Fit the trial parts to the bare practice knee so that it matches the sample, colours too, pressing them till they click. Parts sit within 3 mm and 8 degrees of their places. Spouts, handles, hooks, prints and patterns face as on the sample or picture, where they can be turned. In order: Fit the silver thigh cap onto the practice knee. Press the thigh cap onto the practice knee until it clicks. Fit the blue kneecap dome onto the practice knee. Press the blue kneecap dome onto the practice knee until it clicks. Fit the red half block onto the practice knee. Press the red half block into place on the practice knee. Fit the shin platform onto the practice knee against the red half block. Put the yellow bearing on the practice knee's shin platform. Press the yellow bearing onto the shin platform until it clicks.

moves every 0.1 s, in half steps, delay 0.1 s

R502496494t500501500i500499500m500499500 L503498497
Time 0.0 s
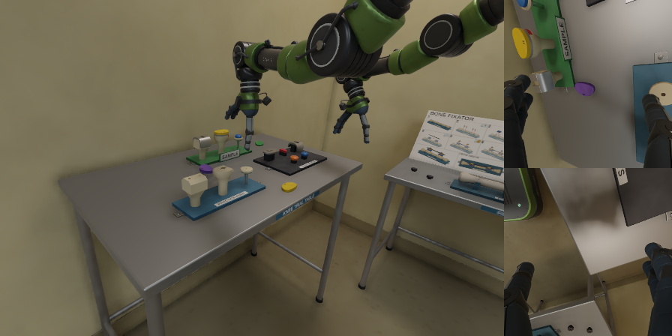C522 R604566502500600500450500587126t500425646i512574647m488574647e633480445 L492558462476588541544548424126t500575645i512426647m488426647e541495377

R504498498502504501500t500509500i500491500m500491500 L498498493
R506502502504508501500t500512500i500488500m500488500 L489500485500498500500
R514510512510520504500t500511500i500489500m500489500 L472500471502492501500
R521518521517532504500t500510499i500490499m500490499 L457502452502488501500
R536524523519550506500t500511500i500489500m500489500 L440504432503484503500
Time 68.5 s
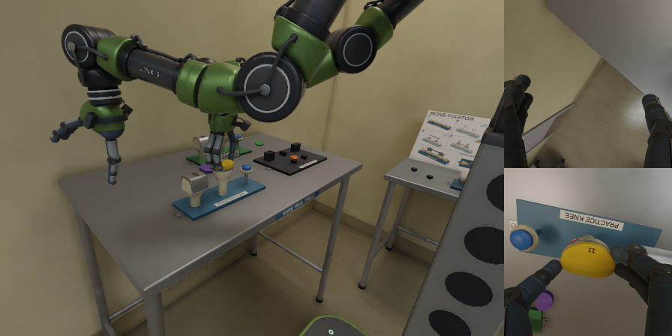C522 R483571424502600499454500411059t500460645i512534647m488539646e558494420 L410558386446583515580556478126t500575645i512426647m488426647e509512359

hold
hold
Rt500502500i500498500m500499500
Rt500499500i500499500m500499500
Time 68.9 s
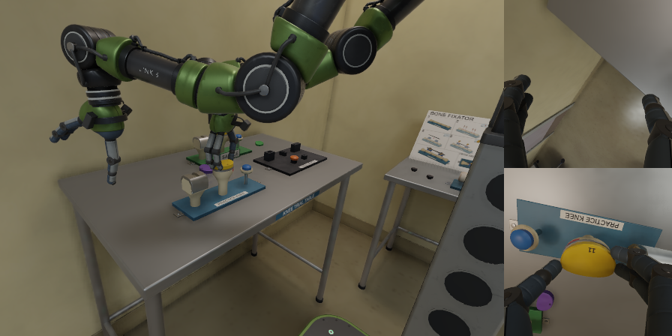C522 R483571424502600499454500411059t500460645i512534647m488539647e558495420 L410558386446583515580556478126t500575645i512426647m488426647e509512358

Rt500498500i500502500m500501500
Rt500497500i500503500m500503500
Rt500496500i500504500m500504500
Rt500497500
Rt500499500i500506500
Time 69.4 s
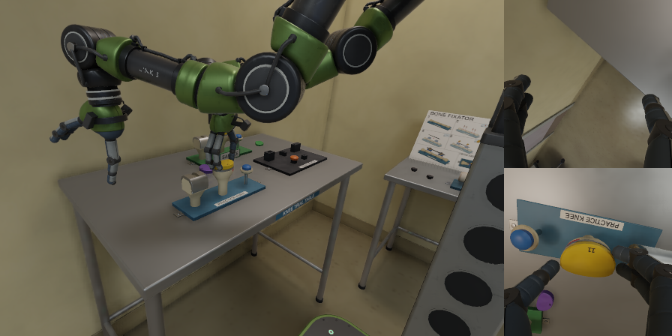C522 R483571424502600499454500411067t500456645i512538647m488542647e558495420 L410558386446583515580556478126t500575645i512426647m488426647e509512358

hold
R504494498
R504488498
R503480500
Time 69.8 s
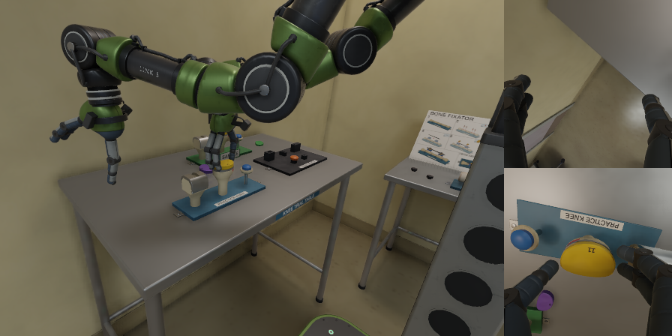C522 R483570424502600499454500411069t500456645i512542647m488543647e558495420 L410558386446583515580556478126t500575645i512426647m488426647e509512358

R503476500
R503478500
hold
hold
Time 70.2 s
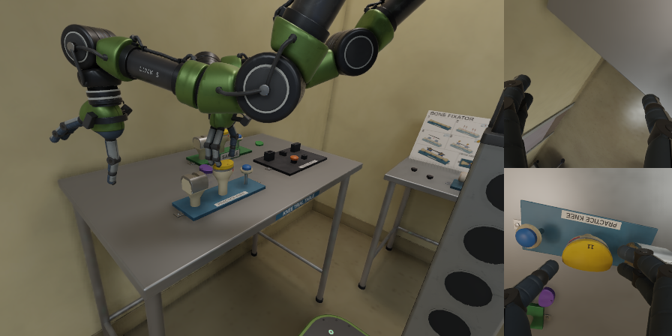C522 R483567424502600499454500411070t500456645i512542647m488543647e559495420 L410558386446583515580556478126t500575645i512426647m488426647e509512358

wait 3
R504498501
hold
R506498502
hold
R504498501
hold
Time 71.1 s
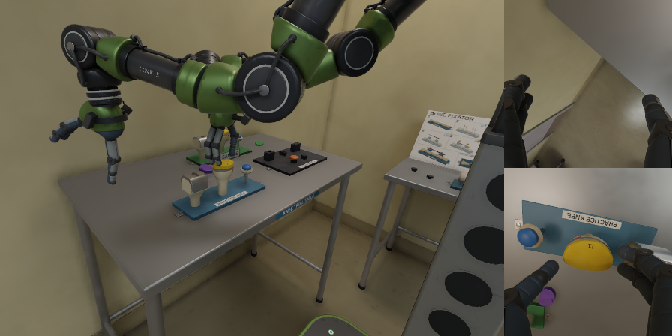C522 R484567424502600499454500411070t500456645i512542647m488543647e559496420 L410558386446583515580556478126t500575645i512426647m488426647e509512358

hold
R504500498499500502500t500509500i500492500m500492500
R504502498500500503500t500512500i500488500m500488500
R505502497499500504500t500512500i500488500m500488500
R505502497t500512500i500488500m500488500
R505502497499500504500t500512500i500488500m500488500
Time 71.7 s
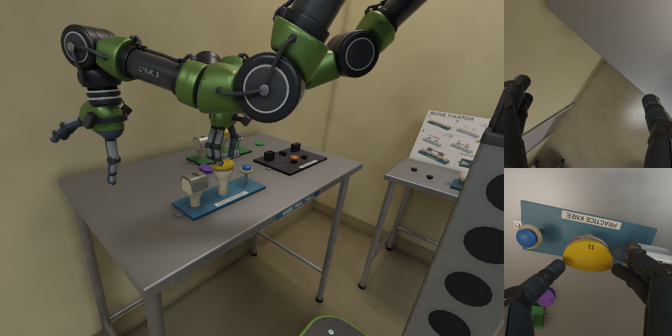C522 R484567424501600498454499411048t500467645i512532647m488532647e560497420 L410558386446583515580556478126t500575645i512426647m488426647e509512358

R505504497t500501500i500498500m500499500
R507510498500500503500t500505499i500496499m500496499
R508518499t500504500i500495500m500495500
R510524501t500505499i500496499m500496499
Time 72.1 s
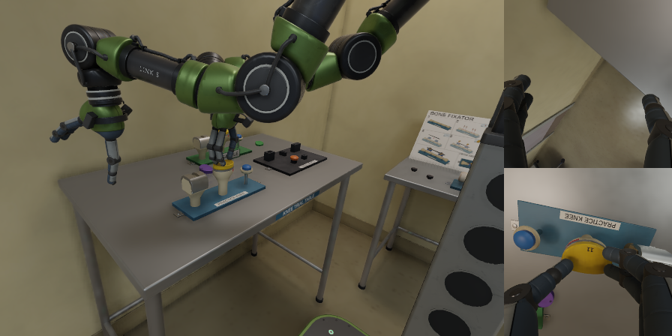C522 R484568423499600498454498411034t500474645i512525647m488526646e561498420 L410558386446583515580556478126t500575645i512426647m488426647e509512358

R511530499t500507499i500495499m500495499
R511538499t500509497i500493498m500495498
R514542499t500509498m500495499
R513542498
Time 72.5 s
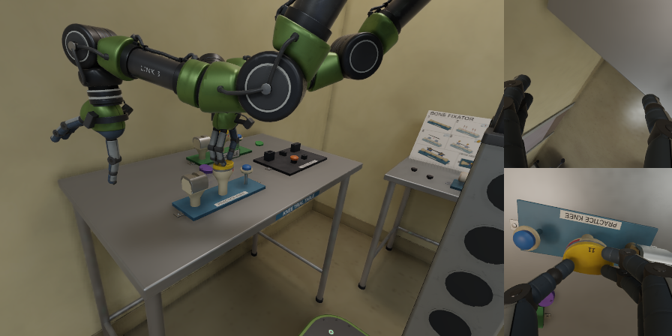C522 R484569424498600499454499411028t500476644i512523645m488520645e561497420 L411558386446583515580556478126t500575645i512426647m488426647e509512359

hold
R511530496
R507516495
R504502495
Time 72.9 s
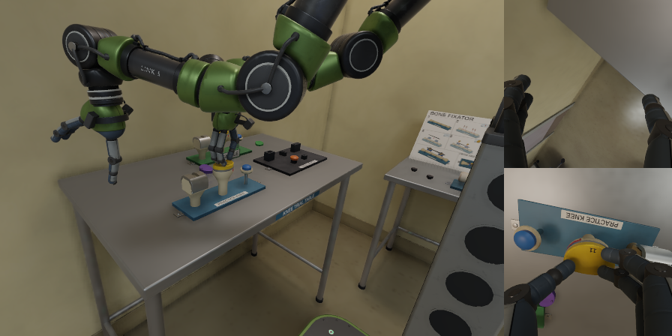C522 R484569424499600500454499411027t500476643i512523645m488518645e561497420 L410558386446583515580556478126t500575645i512426647m488426647e509512359

R501490496
R501488496
Rt500504500i500497500m500499500
Rt500503500m500498500
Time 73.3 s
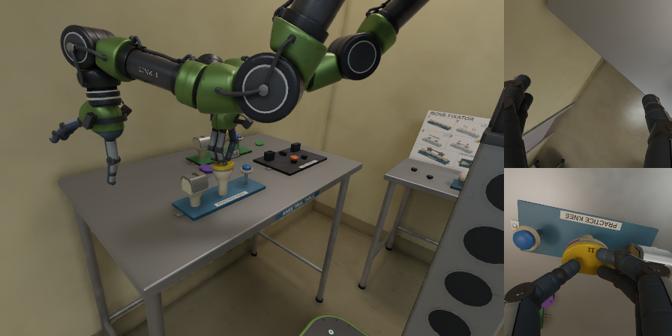C522 R484568423500600499454499411017t500483643i512517645m488518645e561498420 L410559386446583515580556478126t500575645i512426647m488426647e509512358

R504494501t500494503i500504502m500504502
Rt500494503i500504502m500503502
hold
hold
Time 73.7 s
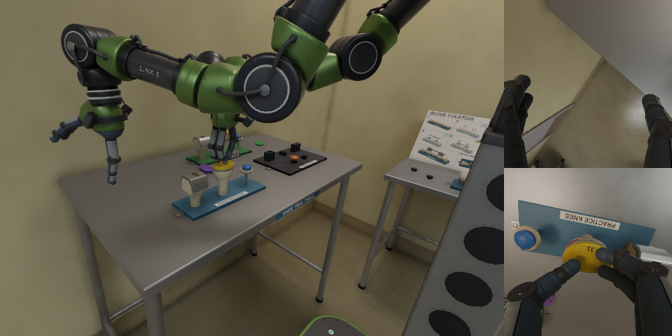C522 R484567423499600498454498411021t500481645i512518646m488519646e562498420 L410558386446583515580556478126t500575645i512426647m488426647e509512358

R503490500t500494500i500506500m500506500
R503478500t500486500i500515500m500514500
R500460500t500478500i500522500m500522500
R493446499t500474500i500527500m500526500
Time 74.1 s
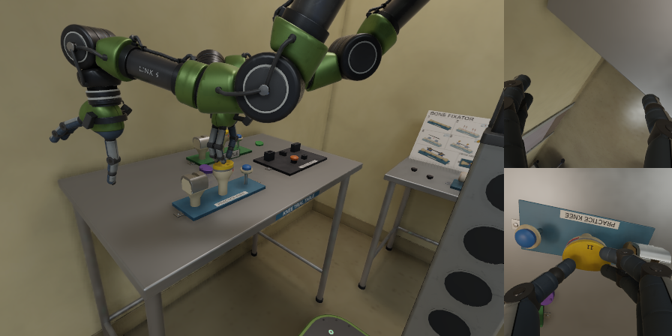C522 R484565423499600498454498411039t500471646i512527647m488527647e562498420 L410558386446583515580556478126t500575645i512426647m488426647e509512358

R477436499t500478500i500522500m500522500
R464436498
R464446498t500494499 L503498500
R472462499
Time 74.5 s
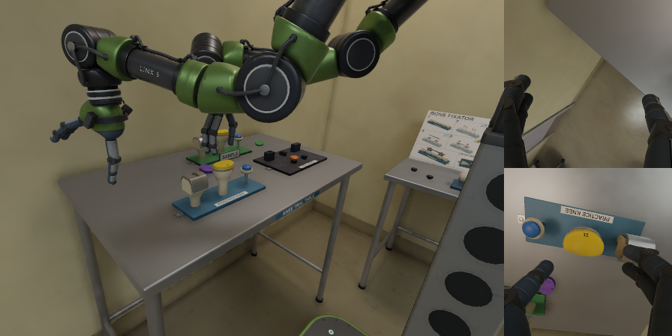C522 R480556423499600498454498411087t500447646i512551647m488551647e557494419 L410558386446583515580556478126t500575645i512426647m488426647e509512358

R484478500
hold
hold
hold
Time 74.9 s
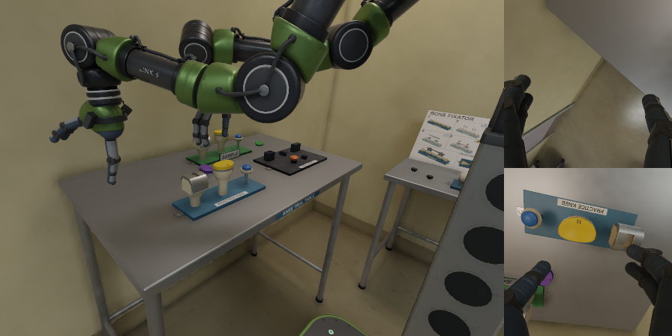C522 R477552423499600498454498411089t500446645i512552647m488552647e555492419 L410558386446583515580556478126t500575645i512426647m488426647e509512358

hold
hold
hold
hold
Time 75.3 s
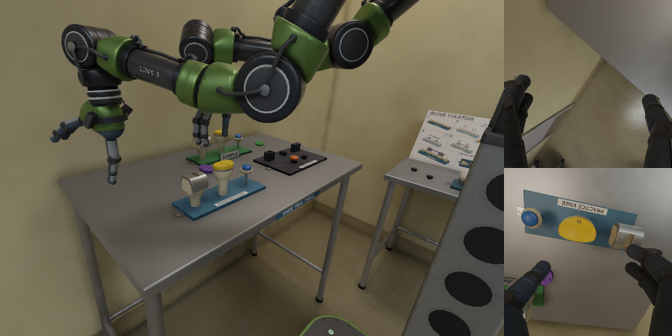C522 R477552423499600498454498411089t500446645i512553647m488552647e555492419 L410558386446583515580556478126t500575645i512426647m488426647e509512358

hold
hold
hold
hold
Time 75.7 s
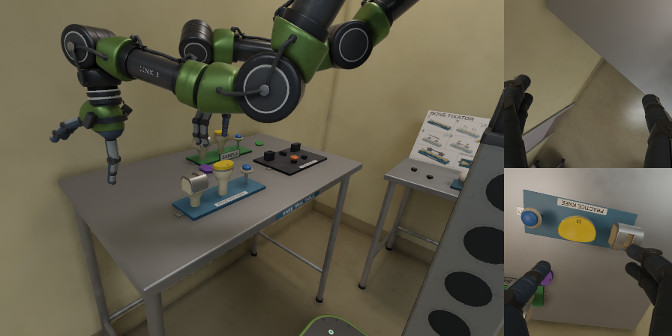C522 R477552423499600498454498411089t500446645i512553647m488552647e555492419 L410558386446583515580556478126t500575645i512426647m488426647e509512358

done
